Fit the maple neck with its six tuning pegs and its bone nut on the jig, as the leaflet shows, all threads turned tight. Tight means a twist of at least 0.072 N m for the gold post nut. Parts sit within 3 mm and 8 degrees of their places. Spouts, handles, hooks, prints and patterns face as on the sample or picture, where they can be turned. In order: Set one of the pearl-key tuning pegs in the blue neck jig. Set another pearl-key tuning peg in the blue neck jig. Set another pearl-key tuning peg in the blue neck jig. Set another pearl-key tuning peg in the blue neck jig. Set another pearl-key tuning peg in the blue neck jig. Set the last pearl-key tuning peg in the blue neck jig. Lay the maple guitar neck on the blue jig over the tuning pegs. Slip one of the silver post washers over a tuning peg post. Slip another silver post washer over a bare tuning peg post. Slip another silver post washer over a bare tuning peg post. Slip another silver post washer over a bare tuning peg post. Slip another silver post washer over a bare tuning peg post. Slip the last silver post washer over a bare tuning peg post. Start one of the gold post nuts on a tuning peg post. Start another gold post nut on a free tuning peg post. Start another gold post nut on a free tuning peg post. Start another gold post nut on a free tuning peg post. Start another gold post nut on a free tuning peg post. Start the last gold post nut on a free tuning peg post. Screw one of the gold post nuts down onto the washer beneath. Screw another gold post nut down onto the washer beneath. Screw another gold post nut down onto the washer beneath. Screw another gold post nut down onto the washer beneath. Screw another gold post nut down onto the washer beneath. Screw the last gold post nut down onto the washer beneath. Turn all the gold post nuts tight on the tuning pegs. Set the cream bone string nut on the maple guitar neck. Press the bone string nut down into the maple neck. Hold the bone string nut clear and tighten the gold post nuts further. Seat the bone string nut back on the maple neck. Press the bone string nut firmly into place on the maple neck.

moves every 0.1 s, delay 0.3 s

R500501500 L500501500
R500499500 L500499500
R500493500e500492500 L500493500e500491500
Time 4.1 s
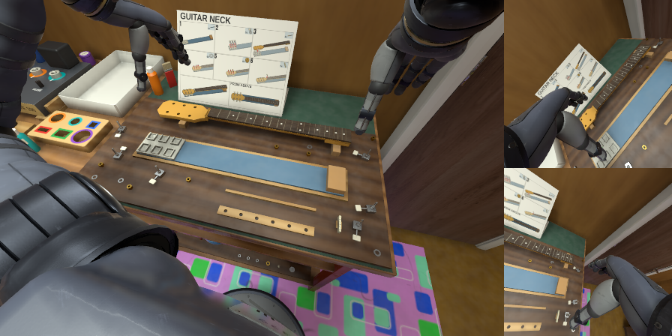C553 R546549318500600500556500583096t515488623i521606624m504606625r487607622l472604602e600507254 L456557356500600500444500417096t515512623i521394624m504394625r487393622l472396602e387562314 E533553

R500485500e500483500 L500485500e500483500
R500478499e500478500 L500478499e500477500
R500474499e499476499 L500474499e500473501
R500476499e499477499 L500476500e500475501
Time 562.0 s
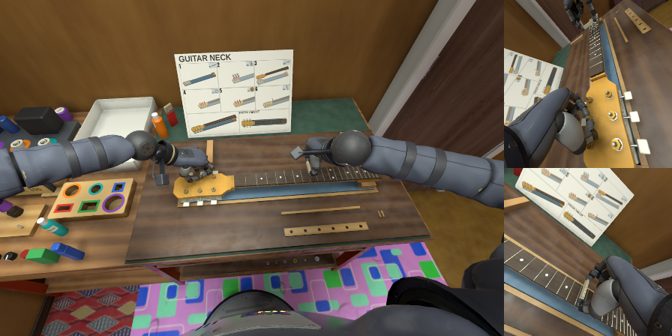C553 R544628347499600500494500600025t515518624i514571625m506545562r490543556l478542551e620575288 L460644348502600502410502457002t521467607i519442609m507456564r490459557l478459551e386563288 E491554

Lt498502499i499495499m500500505r500500503l500500502
Rt502516498 Lt498499499i500498499m500500506r500500504l501501505
Lt498498500m500500506l501500503
Li500501500m500500505r500500502l500500503
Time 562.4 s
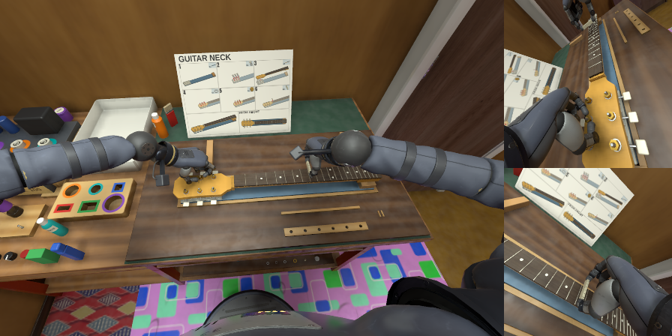C553 R544628347499600500494500600025t515518624i514571625m506545562r490543556l478542551e620575288 L460644348501600501409502458011t520472607i518436608m507456565r490459558l478459553e386563288 E491554

L500498500r500500502l500500502
L499492500r500500502
L497488497500497500500r500500502
L492489490500489500500r500500502l500501501
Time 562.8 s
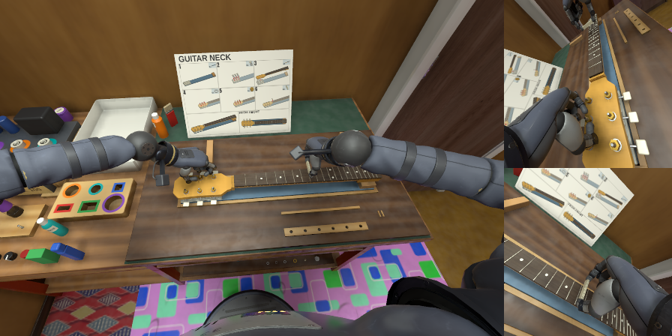C553 R544628347499600500494500600025t515518625i514571625m506545562r490543556l478542551e619575288 L460644348501600501410502457010t518471607i518436608m507457573r490459562l478460557e385563288 E491554

L488493483500482500500m500500501
L486496480500479500500l501501501e481492479
L486500478499477499500e480513471
L486504481500477499500e482523469
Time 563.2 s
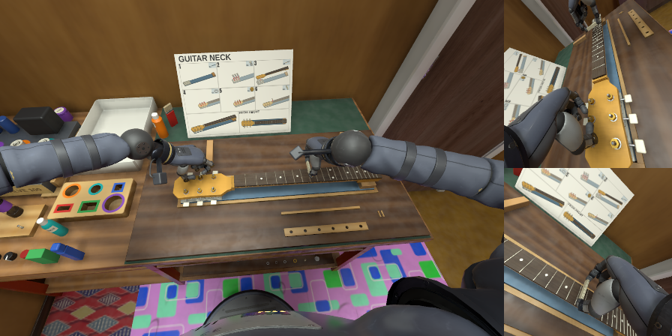C553 R544628347499600500494500600025t515518625i514571625m506545562r490543556l478542551e619575288 L456639344501600502417502445009t518470607i518436608m507457574r490459565l478461559e381557284 E491554

L487508485500481500500
L491512490500487501500
L496514496
L500512499500499500500t500495500i501505500
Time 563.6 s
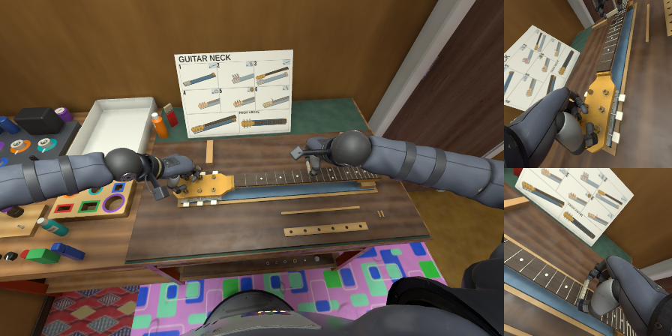C553 R544628347499600500494500600025t515518625i514571625m506545562r490543556l478542551e620575288 L451640336502600502438502422009t518470607i518436608m507457574r490459566l479461559e374564273 E491554

L501507500
L500503500i501505500
Rt500516497 Lt499502500i500505500
Li500505500
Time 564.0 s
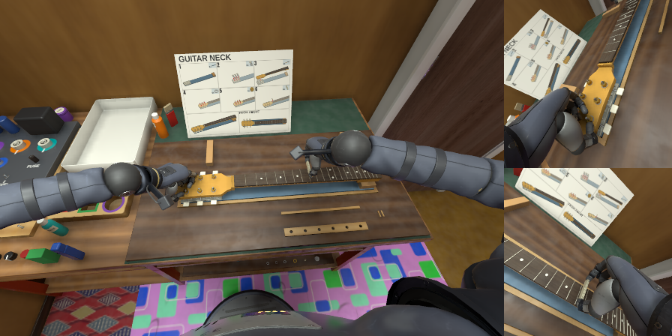C553 R544628347499600500494500600025t515518625i514571625m506545562r490543556l478542551e619575288 L450644335501600502442502419004t518467607i518439608m507457574r490459566l479461559e373567271 E491554

Lt500495497i501506496m500500499l500500499
Lt502485492i503513490m500500497r500500497l500500498
Lt503478487i505519485l501500497
L500501500500503500500i504519486m500500497r500500497
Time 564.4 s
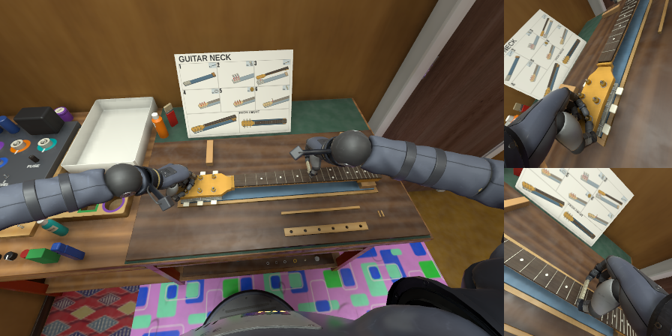C553 R544628347499600500494500600025t515518625i514571625m506545562r490543556l478542551e619575288 L450644335501600502442502419004t517468607i518443609m507457574r490459566l479461559e373567271 E491554

L500501500500507500500t503478486i505521485m500500497r500500497l501499497
L500501500500513500500m500500497
L501502499500519500500m500500497r500500497l500500498
L501502499500522500500i505522484m500500497r500500497l500500498
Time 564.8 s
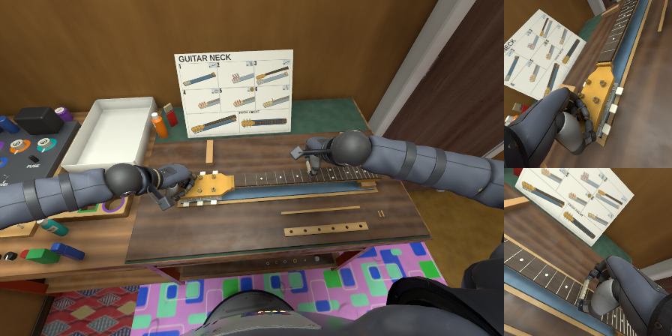C553 R544628347499600500494500600025t515518625i514571625m506545562r490543556l478542551e620575288 L450644335501600502439502421001t518466606i519443608m507457571r490460562l479461556e374566272 E491554

L501502499500523500500
L501502499500522500500t500478485m500500497r500499498l500499498
L501502499500518500500
L502502498500512499500
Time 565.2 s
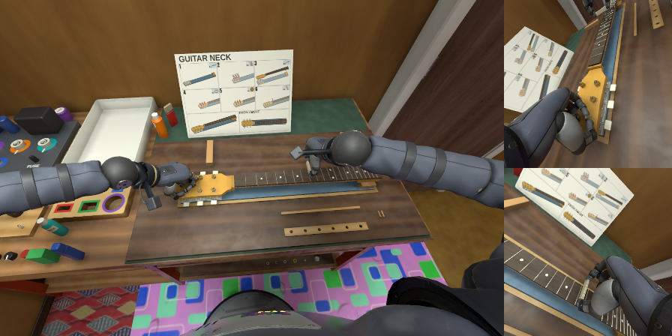C553 R544628347499600500494500600025t515518625i514571625m506545562r490543556l478542551e620575288 L450644335501600501420502440002t521466607i518442609m507457567r491460559l479460553e375558277 E491554

L502502498500506499500i505522483m500499498r499499499l500499499
L501502498
hold
Lt498478485r500499499
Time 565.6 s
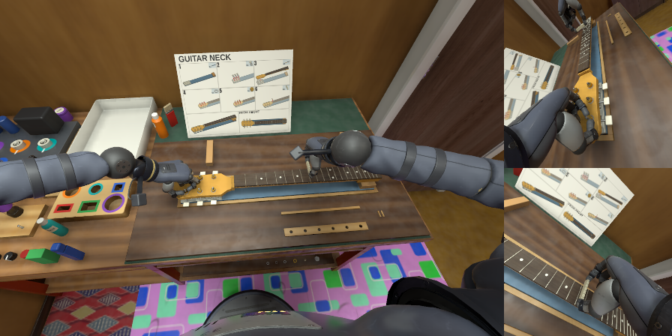C553 R544628347499600500494500600025t515518625i514571625m506545562r490543556l478542551e620575288 L450644335502600501409503458002t521466607i518442609m507457564r491459557l479459552e376560277 E491554

Lt498487493i503514492
Lt500499499i500502499r500501500
Lt500501500i500499500r500501501
Lt501503500i500497500
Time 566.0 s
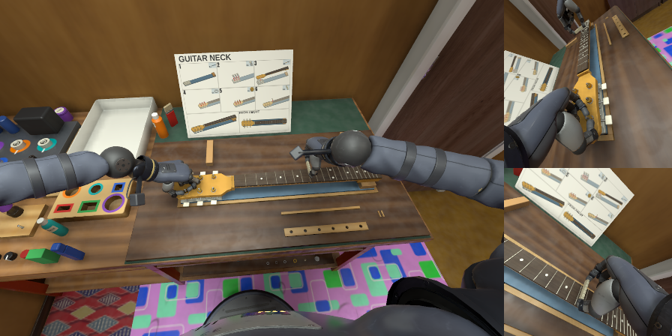C553 R544628347499600500494500600025t515518625i514571625m506545562r490543556l478542551e620575288 L450644335503600501409503459002t521466607i518442609m507456563r490458556l478459551e376560277 E491554

Lt501504501i500496500
Lt499505500i499494500m500501502r500500502l500501501
Lt497502499i499496499m500501506r500502503l500501504
Lt497500499m500502507r500501506l500501503
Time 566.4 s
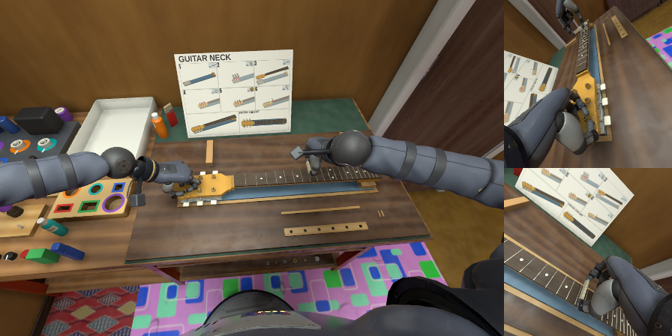C553 R544628347499600500494500600025t515518625i514571625m506545562r490543556l478542551e619575288 L450644335502600501409503459008t522470607i518439609m507456563r490459557l478459551e376560277 E491554

Lt498499500m500500506l501501505
Lt499499500m499499505r500501503l501501504
L500499500500501501500m499499504r500500502l500501504
L500494501500502500500r500500502l500500502
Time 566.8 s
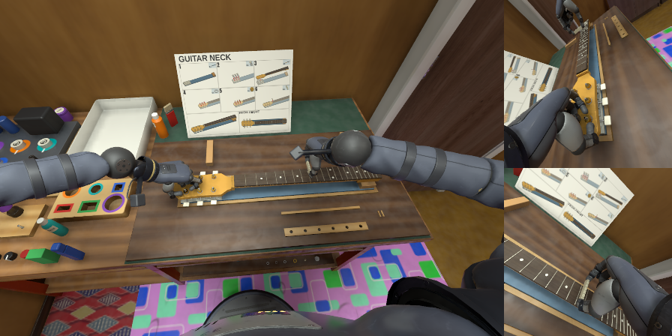C553 R544628347499600500494500600025t515518625i514571625m506545562r490543556l478542551e620575288 L450644335502600501409503459010t519471606i518436608m507457570r490460562l478460555e376560277 E491554

L500492504500509500500t499500500
L499495510500521501500r500500502
L499499515500534501500e519513521
L499501519500544500500e530515531
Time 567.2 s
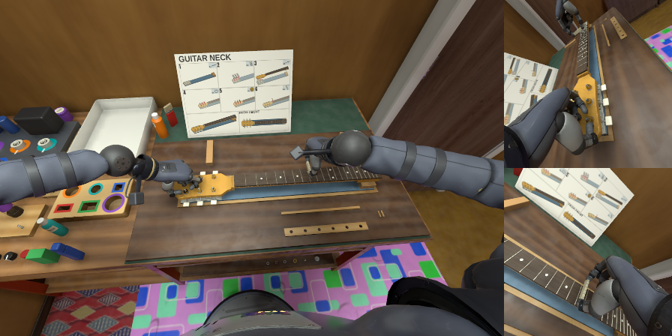C553 R544628347499600500494500600025t515518625i514571625m506545562r490543556l478542551e620575288 L450641336502600501405502469010t518470606i517435608m506457574r490460565l479461559e376560278 E491554

L501501520500546499500e538514536
L501501517500542499500e541510536
L500503512500531500500e535506528
L499507506500517500500
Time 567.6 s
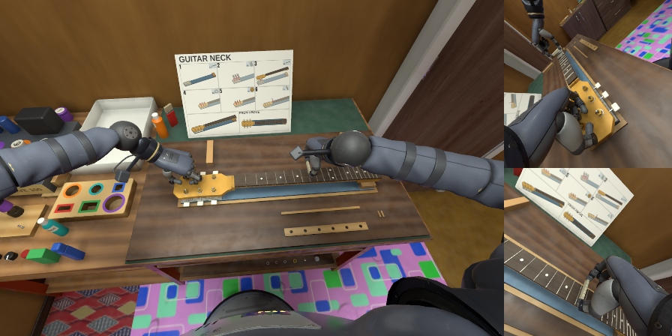C553 R544628347500600500494500600025t515518625i514571625m506545562r490543556l478542551e620575288 L450642343502600500402502522010t517470606i517435608m506457574r490460566l479461559e388567289 E491554

L498509502500507501500t500495500i501505500
L498507500500503501500
Li500505500
Lt500503500i500505500
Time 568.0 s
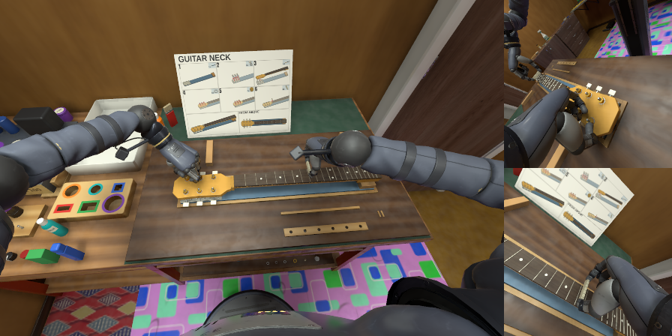C553 R544628347499600500494500600025t515518625i514571625m506545562r490543556l478542551e619575288 L450643346503600499414503550008t517469606i518436608m506457574r490460566l479461559e398569296 E491554

L501501500i500505500
Li501506500
Lt501498499i501503498
Lt501488495i502510493m500500498r500499498l500500499
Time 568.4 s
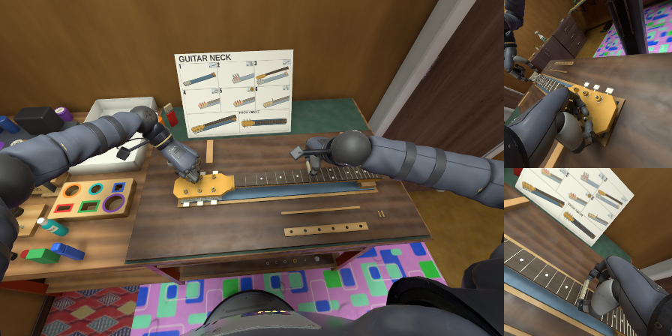C553 R544628347499600500494500600025t515518625i514571625m506545562r490543556l478542551e619575288 L450644346502600499414502551005t517469606i518442609m506457574r490460566l479461559e399569297 E491554

L499501500500503500500t503480490i504517487m500500497r500500497l501500497
L499501500500508500500t503478487i505519485m500500497r500500497
L500501500500513500500i505522484m500500497r500500497l501499497
L500501499500519500500t502477486m500500497r500500497
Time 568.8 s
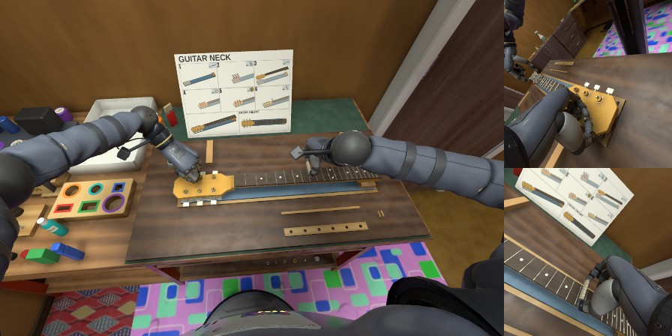C553 R544628347499600500494500600025t515518625i514571625m506545562r490543556l478542551e620575288 L450644346502600499416502554002t518467606i518444608m506457571r490460564l479461557e399569297 E491554

L500502499500524500500m500500497r500500497l500500498
L500502499500526500500i506523482m500500497r500500497l500500498e524498513
L500502499500523500500
L499502499500518500500m500500497r500499497l500499498
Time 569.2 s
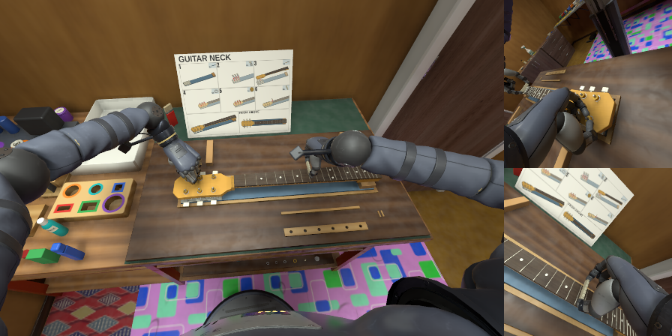C553 R544628347499600500494500600025t515518625i514571625m506545562r490543556l478542551e619575288 L450644346502600499435502576002t521467607i518443609m506456568r490460561l479460554e406570301 E491554

L499502499499512500500
L498502499499506500500
L499502499500502500500t498477484m500499498r499499499l500499499
hold
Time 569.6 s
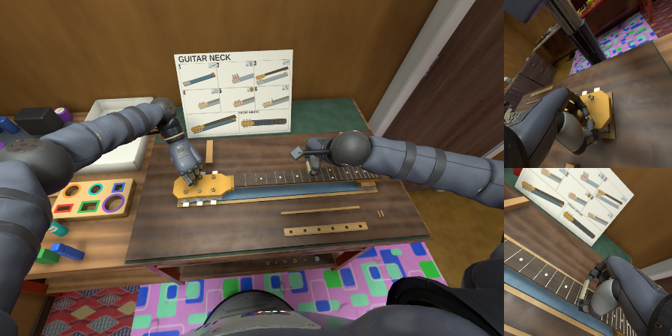C553 R544628347499600500494500600025t515518625i514571625m506545562r490543556l478542551e619575288 L450644346502600498454503589002t521467607i518443609m506456564r490459557l479459552e413569304 E491554

hold
Lt498486492i503514491
Lt500499499i500502499m500500501
Lt500502500i500499500
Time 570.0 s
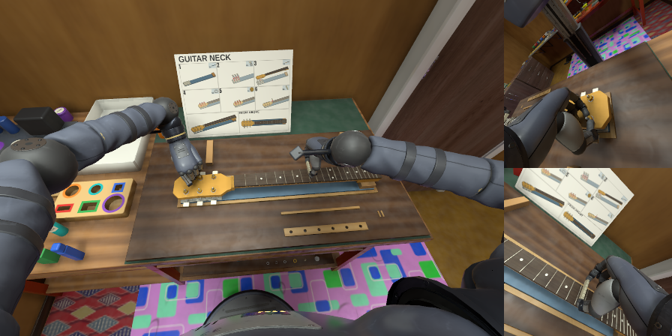C553 R544628347499600500494500600025t515518625i514571625m506545562r490543556l478542551e619575288 L450644346502600498455502589003t521467607i518443609m506455563r490459557l478458551e414569304 E491554

Lt501503500i500497500
Lt500505501i499496500
Lt499506500i499493499m500501502r500500502l500501501
Lt498502499m500501505l501503503
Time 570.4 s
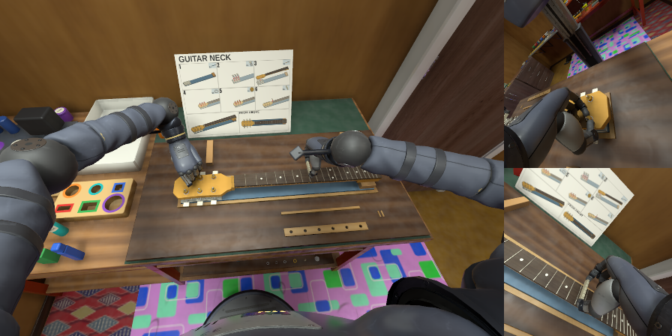C553 R544628347499600500494500600025t515518625i514571625m506545562r490543556l478542551e620575288 L450644346501600498455502589005t521468607i518442609m506455564r490459557l478458551e414569304 E491554

L500501500t497499499i500497499m500500506r500501506l500501503
Lm500500506r500501504l501502503
Lt498498500i500501500m500500505l500501505
L500497500m500500504r500500502
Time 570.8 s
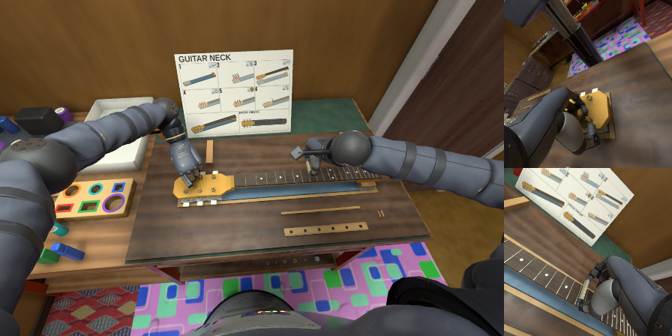C553 R544628347499600500494500600025t515518625i514571625m506545562r490543556l478542551e619575288 L450644346501600498454502589012t520472606i517435608m506456568r490459560l478460554e414570304 E491554

L500490500r500500502l500499503
L503486497500494500500r500500502l501499501
L509489491500483500500r500500502l501500501e476491491
L515494485500471500500r500500502e466493485
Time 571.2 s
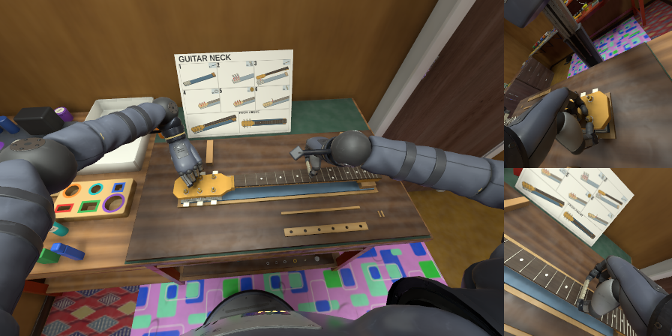C553 R544628347499600500494500600025t515518625i514571625m506545562r490543556l478542551e619575288 L450642346501600498454502589010t518471606i517436608m506457574r490460564l478461559e413568304 E491554

L520498480500461500500
L521502479500460500500
L517507483500468499500
L512511489500479499500
